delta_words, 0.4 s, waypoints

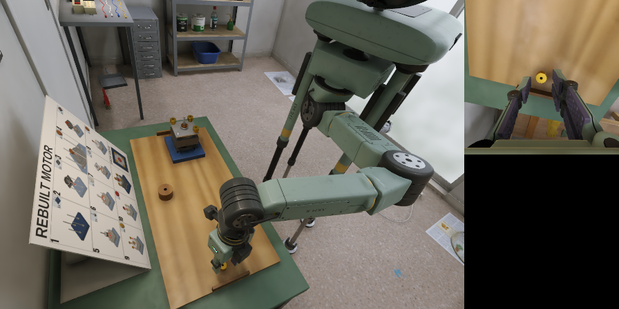R 63 589 234, 0 100 0, 77 0 64, 36. Base. Camera 646, 10 69 71, 99 -14 0

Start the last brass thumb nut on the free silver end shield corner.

R left 1 down 18 away 1 cw 1 close 8 B500500500
